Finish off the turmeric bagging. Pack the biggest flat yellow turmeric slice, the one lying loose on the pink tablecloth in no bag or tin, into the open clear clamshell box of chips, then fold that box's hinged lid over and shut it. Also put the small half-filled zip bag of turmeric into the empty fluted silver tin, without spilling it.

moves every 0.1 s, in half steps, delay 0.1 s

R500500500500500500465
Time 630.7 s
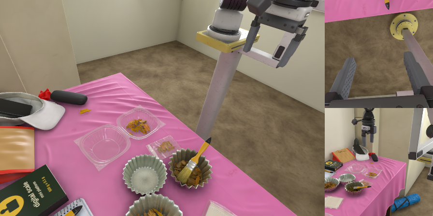C540 R554541346500600500434500575068

R490506505
R473516510500502500500
R449530519500504500500
R428542526500504500500
R413550534500506500500
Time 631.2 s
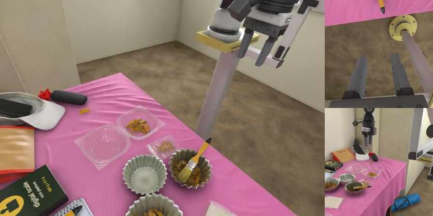C540 R546546348500600500435500576033

R410552535500506500500
R410552535500506500500
R408552534500506500500
R407552536499506502500
R407554536499506502500
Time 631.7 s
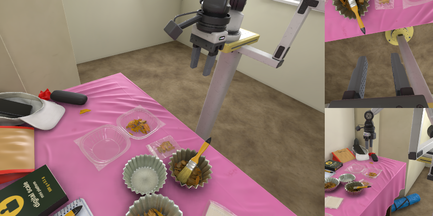C540 R522559357501600500440500580033

R410554535
R408552534502506501500
R408552534502506501500
R408552534500506500500
R410552535500506500500
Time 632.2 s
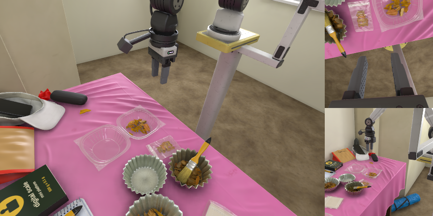C540 R498573366500600500444500583033

R410552535499506502500
R408552534499506502500
R408552534499506502500
R408552534500506500500
R410552535500506500500
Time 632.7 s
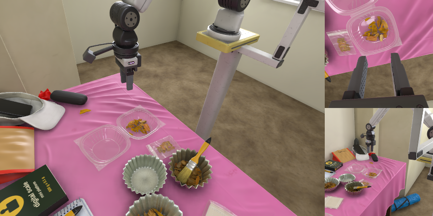C540 R474587375500600500448500586033

R410552535500506500500
R408554534500506500500
R408554534501506503500
R410554535501506503500
R415558532500506500500
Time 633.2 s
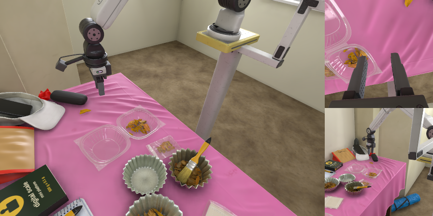C540 R450601384500600500453500588033

R422564530500506500500
R434570526
R447574520
R462570512
R476558509
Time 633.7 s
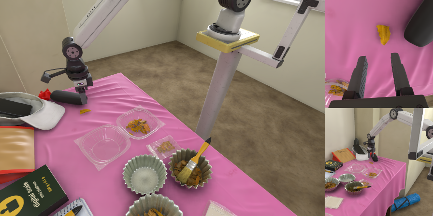C540 R433619391500600500456500590033

R488538504
hold
hold
hold
R500500500
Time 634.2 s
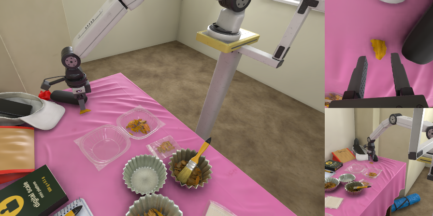C540 R431626392500600500456500590033

R500504500
R502516501
R505526504
R507532504
R505532504
R503524503
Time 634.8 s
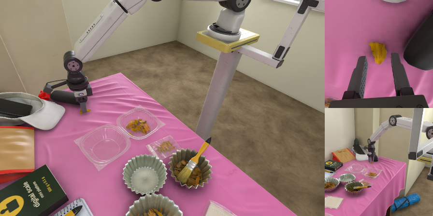C540 R431630392500600500456500590033

R502516501
hold
R500502500
hold
hold
R500502500500500500487
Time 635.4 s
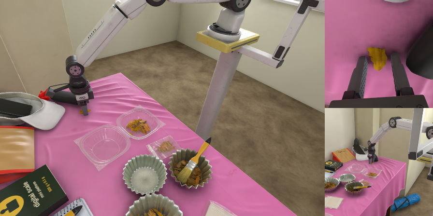C540 R432634393500600500456500590033

hold
hold
R500502500500500500494
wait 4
R500480500
R503454499
R505428498
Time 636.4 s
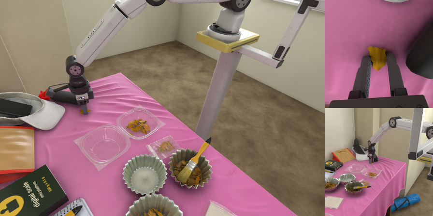C540 R432633393500600500456500590022

R517420493500506500500
R546438484500530500500
R575468473500556500500
R596490467501570498500
R603496463500574500500
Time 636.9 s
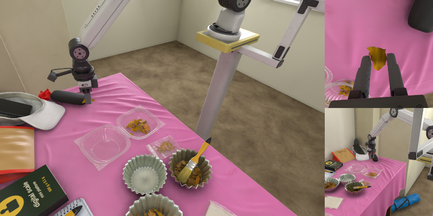C540 R441617389500600500475500597022

R608500463500576500500
R608500463498576499500
R608500463498574499500
R605500464500574500500
R598506466501572498500
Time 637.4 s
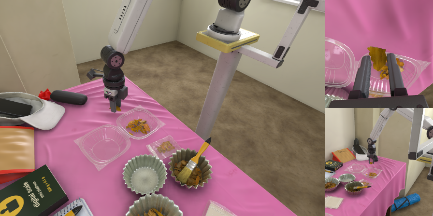C540 R468617380499600500540500592022

R584518471499564497500
R553542480498540499500
R526562492500516500500
R510560497
R503544499
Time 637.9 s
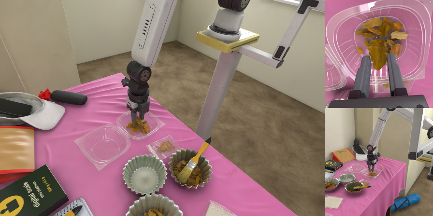C540 R486624374500600500575500566022

R498524499
hold
hold
hold
R500500500500500500510
R500500500500500500509
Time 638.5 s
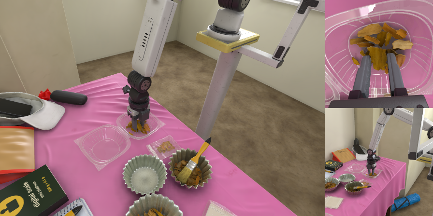C540 R486631374500600500575500566022

hold
hold
R502488501500502500500
R502468501501508498500
R494450498499516496500
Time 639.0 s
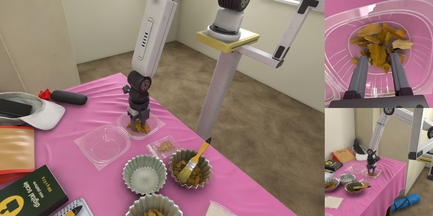C540 R487630374500600500576500565031

R484440497499528491500
R472446495498540487500
R461462491496554480500
R451480490495562477500
R445488488494564475500
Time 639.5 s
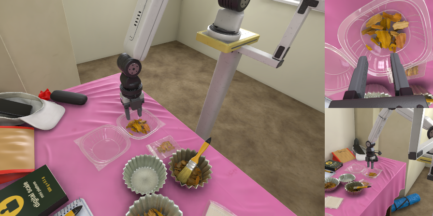C540 R481617373509600497591492541031

R441494486492562474500
R440496484489562471500
R438498483485560470500
R436500483483560469500
R434502482479556468500
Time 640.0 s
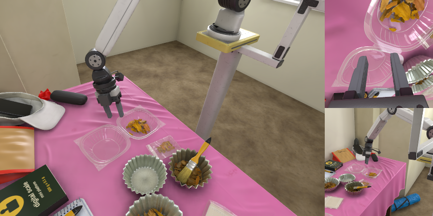C540 R466615369528594478594469488031

R433504479474554466500
R435510480472550465500
R443516481471546467500
R460524482476538473500
R478534484481526481500
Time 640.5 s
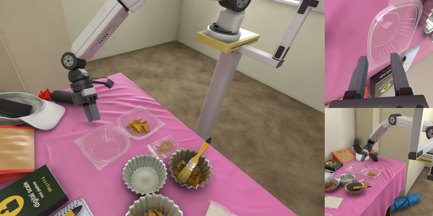C540 R450617364536574444566437459031

R491532489487514489500
hold
hold
hold
hold
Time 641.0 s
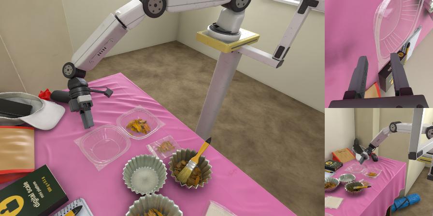C540 R447622361535565432554427458031

R503508491500500500492
R508516484
R512520479
R511520480
R509518480
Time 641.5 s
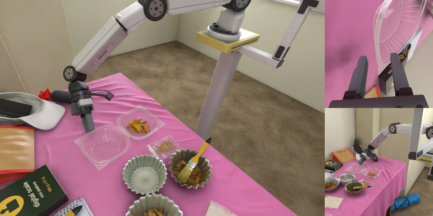C540 R448625358535565432554427458031

R508516484
R506512489
hold
hold
hold
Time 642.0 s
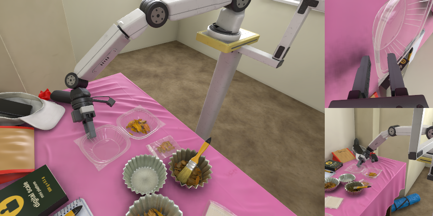C540 R450628355535565432554427458023

R500500500500500500497
hold
hold
R500500500500500500497
hold
R500500500500500500497
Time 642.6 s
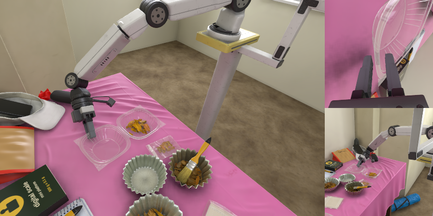C540 R450628355535565432554427458017

hold
R500500500500500500497
hold
R500500500500500500497
hold
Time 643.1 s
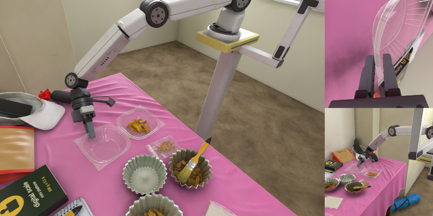C540 R450628355535565432554427458007

R500500500500500500497
hold
hold
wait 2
R500490500490500509500
R498480499481500519500
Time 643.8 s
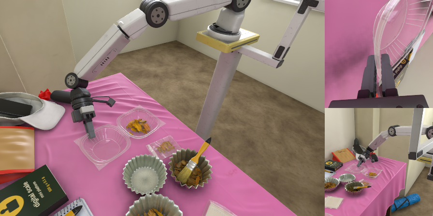C540 R450628355535565432554427458006

R497470501475500525500
R500466500471500528500
R503464503468500533500
R506462506465500535500
R508462509462500536500
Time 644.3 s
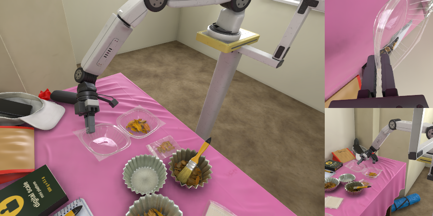C540 R450621355522554419570433474006

R511460510459500539500
R514462513459500539500
R516464516461498540500
R517468518462498538500
R519472519462500536500
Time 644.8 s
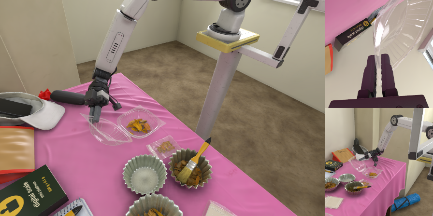C540 R453611358507527404589455494006

R521476520465500535500
R521480520468500531500
R519484519471500528500
R516488516477498524500
R509494510487498514500
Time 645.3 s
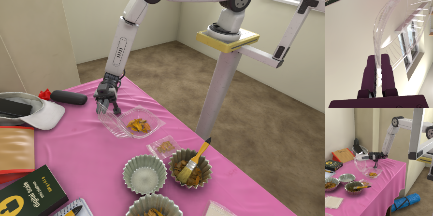C540 R458605363503498400598483504006

R503498503494500504500
hold
hold
R500500500500500500518
hold
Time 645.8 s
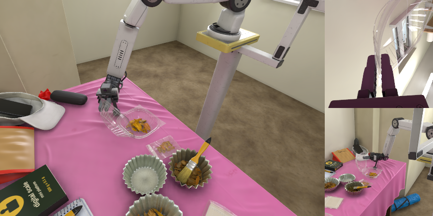C540 R459604365504492400599489505006

hold
hold
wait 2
R499500521
R499498540503498499500
R500492551505494498500
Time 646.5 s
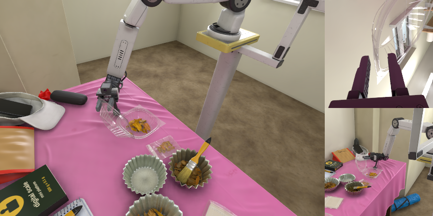C540 R459604366504492400599489505024

R502484545513488494500
R505470529528474486500
R506456513541460480500
R507448504546452478500
R506450500548452478500
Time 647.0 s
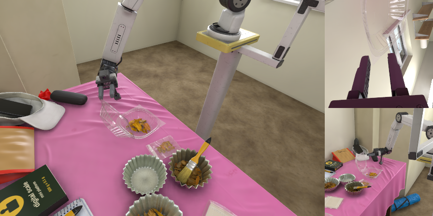C540 R460598375522509403596478519024

R500456494555458483500
R491464489558466490500
R482474483563474502500
R477482480566478510500
R475486475567480514500
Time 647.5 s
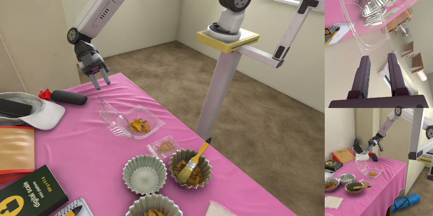C540 R458588373554548431582453532024

R474492470566484518500
R477500456562490528500
R482508441554498540500
R492516425546502550500
R500522420541504554500
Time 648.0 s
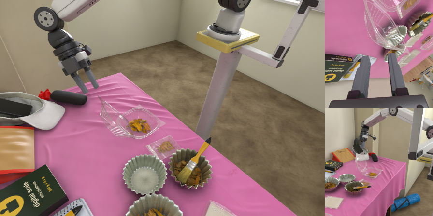C540 R452586363544586475590459515024

R508532433533506547500
R512544453521506537500
R515558474512504525500
R520564484507502517500
R520562492502502513500
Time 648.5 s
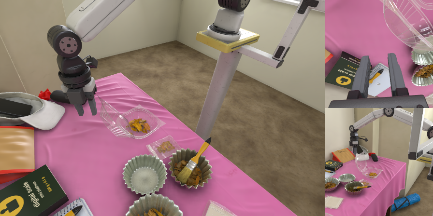C540 R454596348508600498600492505024

R515550493501502511500
R508528496
R504510499501500503500
R502502501
hold
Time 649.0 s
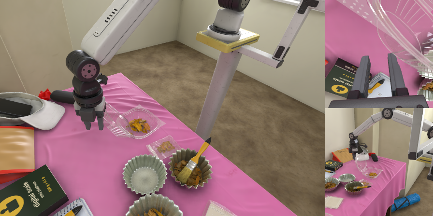C540 R458606347500600500600500504024

hold
R508490509
R515482518
R520476522
R523474525
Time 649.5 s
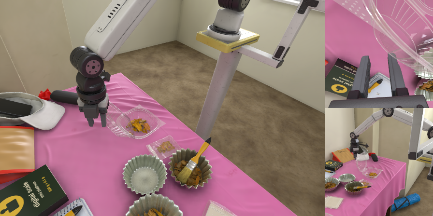C540 R460604349500600500600500504024

R530472531
R535474539
R540480543
R543484546
R543492546
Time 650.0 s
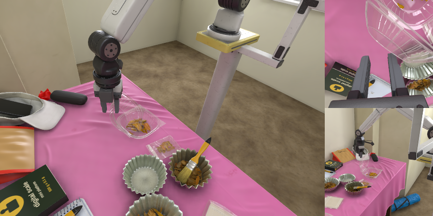C540 R468598358500600500600500504024

R543500546
R544510545
R544518545
R543526542
R540532537
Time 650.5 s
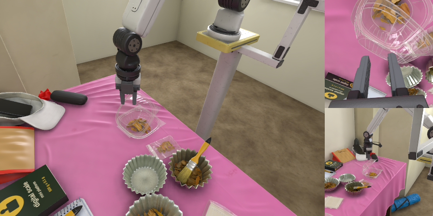C540 R480600370500600500600500504024

R538538532
R535544529
R531548525
R525546519
R518538510
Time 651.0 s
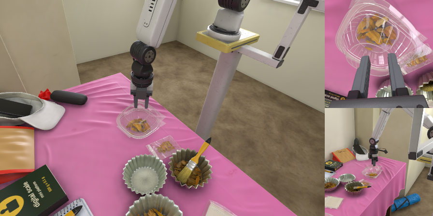C540 R489611378500600500600500504024

R511530506
R506522502
R502518501
hold
R498504499
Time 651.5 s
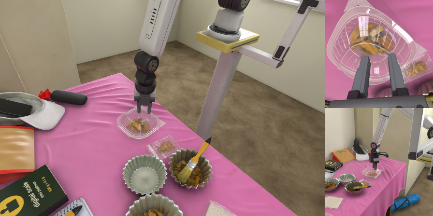C540 R491617379500600500600500504024

hold
hold
R501484496
R501466490500496500500
R506464483500474500500
R509476473500450500500
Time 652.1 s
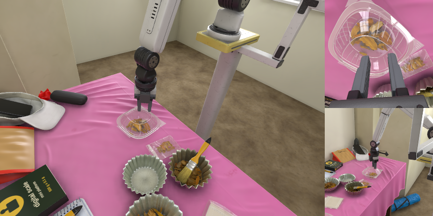C540 R491612378500600500600500507024

R512488466500436500500
R512494460500432500500
R514498458500430500500
R514500458500430500500
R512502460500430500500
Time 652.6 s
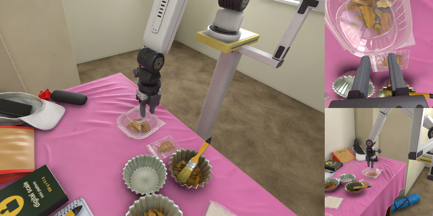C540 R495610368500600500579500561024

R512502460500430500500
R512502464500430500500
R512502466500432500500
R511502468500432500500
R510502465500430500500
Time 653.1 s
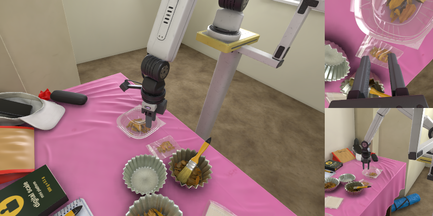C540 R498611359500600500528500596024

R511504468500430500500
R510504470500430500500
R509508473500430500500
R509514473500432500500
R508530475500448500500
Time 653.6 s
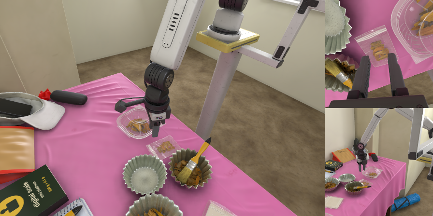C540 R500612351500600500466500594024

R507544479500466500500
R505552487500482500500
R502548494
R500530500
R500512500
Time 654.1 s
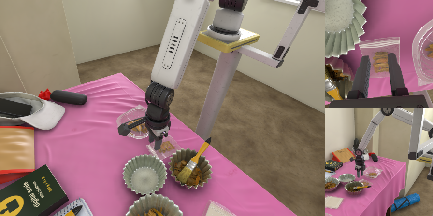C540 R502623347500600500446500584024

hold
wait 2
R500516500
R500534500
R500544500
R500540500
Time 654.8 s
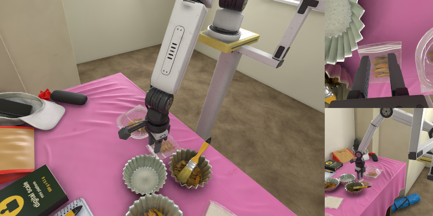C540 R502627347500600500446500584024

R500528500
R500516500
hold
hold
R499502502500500500497
